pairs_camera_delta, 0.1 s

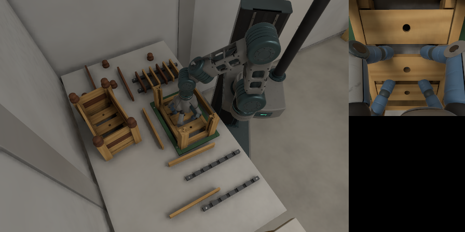R 47 -7 1082, 0 51 86, -95 -26 15, 68, tips 0 -43 156, 43 0 156, 0 44 157, -45 0 157. Base. Camera 979, 1 -51 -86

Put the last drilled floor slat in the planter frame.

position x=+0 y=+4 z=+7 grip=-15 thumb thumb_x=+0 thumb_y=+24 thumb_z=-8 index index_x=-38 index_y=+1 index_z=-16 middle middle_x=+0 middle_y=-39 middle_z=-17 ring ring_x=+39 ring_y=+1 ring_z=-16 | base forward=+0 left=+0 turn_left=+0.0
